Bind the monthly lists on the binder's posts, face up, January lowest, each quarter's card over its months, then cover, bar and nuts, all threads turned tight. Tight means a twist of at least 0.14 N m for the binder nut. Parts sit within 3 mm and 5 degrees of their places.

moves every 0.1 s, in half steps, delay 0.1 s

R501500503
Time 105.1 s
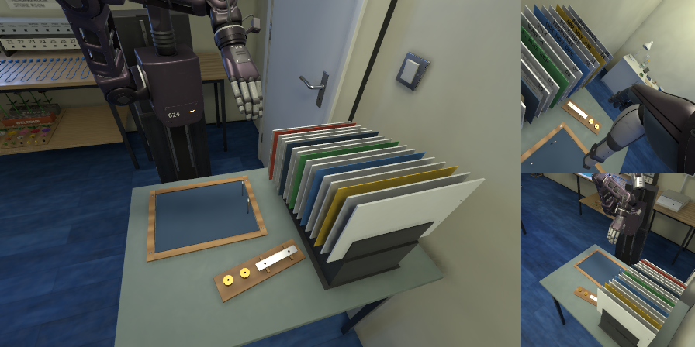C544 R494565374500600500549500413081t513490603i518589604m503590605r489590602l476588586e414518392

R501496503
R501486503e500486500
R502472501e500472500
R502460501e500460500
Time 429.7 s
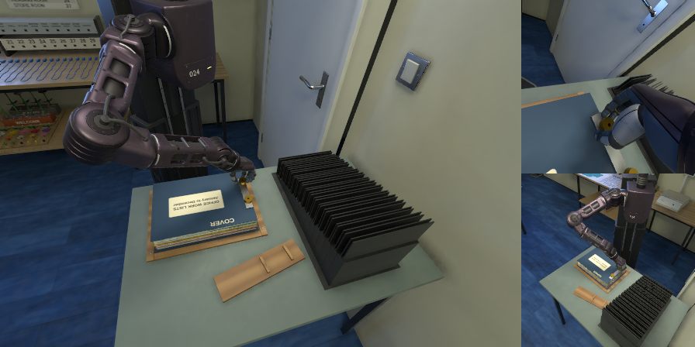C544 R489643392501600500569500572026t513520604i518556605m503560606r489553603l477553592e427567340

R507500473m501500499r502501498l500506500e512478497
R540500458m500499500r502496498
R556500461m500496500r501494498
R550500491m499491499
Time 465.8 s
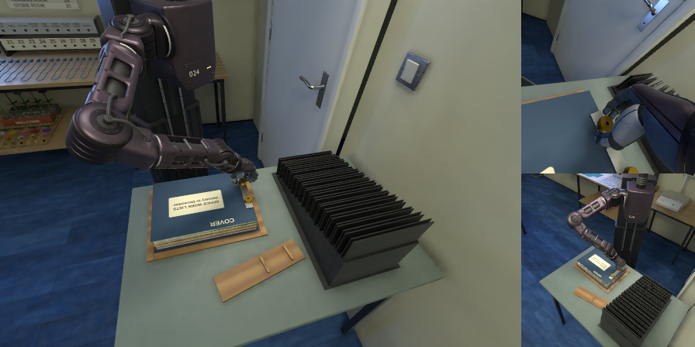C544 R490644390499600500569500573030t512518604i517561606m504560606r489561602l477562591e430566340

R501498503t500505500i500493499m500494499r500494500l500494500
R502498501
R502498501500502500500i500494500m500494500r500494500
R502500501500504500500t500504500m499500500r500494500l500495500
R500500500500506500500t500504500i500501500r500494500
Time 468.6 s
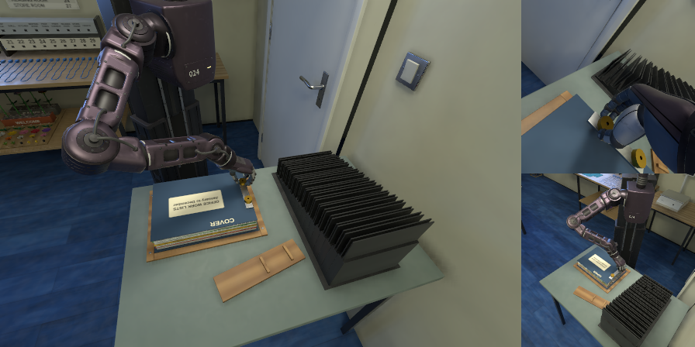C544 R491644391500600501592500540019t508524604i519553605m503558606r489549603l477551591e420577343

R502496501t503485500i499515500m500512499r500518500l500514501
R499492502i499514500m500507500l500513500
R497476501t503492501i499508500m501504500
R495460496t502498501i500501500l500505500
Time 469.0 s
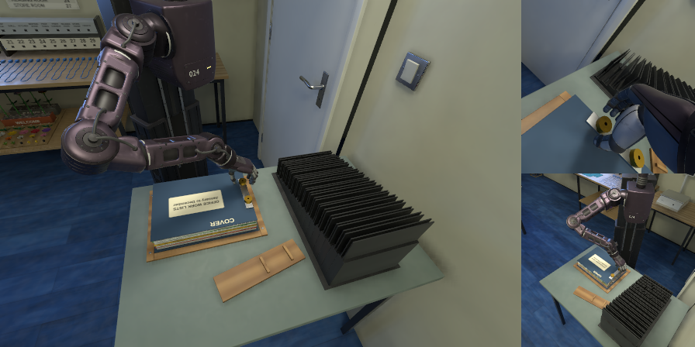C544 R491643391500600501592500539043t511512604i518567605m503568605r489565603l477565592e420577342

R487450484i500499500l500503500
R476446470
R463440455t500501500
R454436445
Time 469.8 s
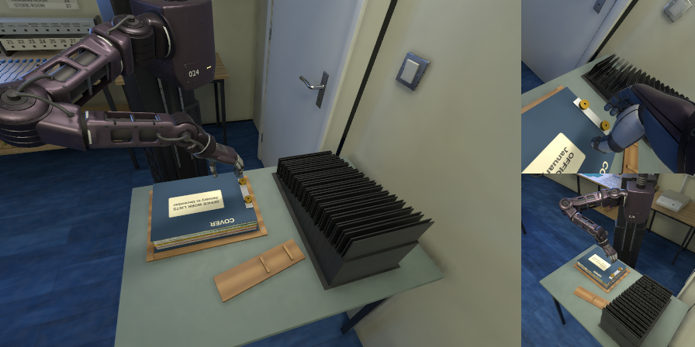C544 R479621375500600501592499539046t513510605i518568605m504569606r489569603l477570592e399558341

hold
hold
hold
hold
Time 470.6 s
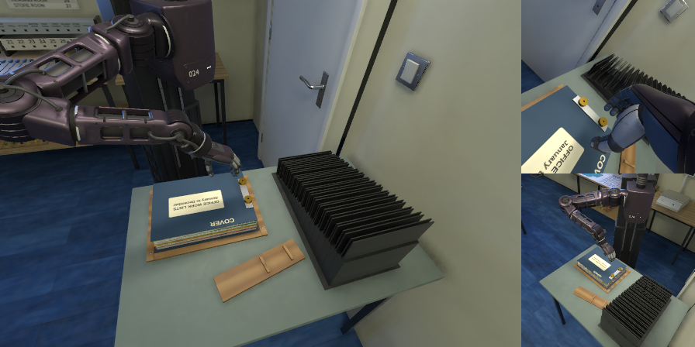C544 R477619374500600501592500539046t513510605i518568605m504569606r489569603l477570592e397557342

hold
hold
hold
hold
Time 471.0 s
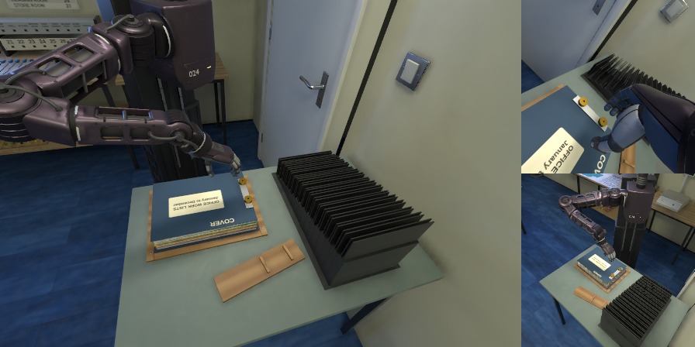C544 R477619374500600501592500539046t513510605i518568605m504569606r489569603l477570592e397557342

done
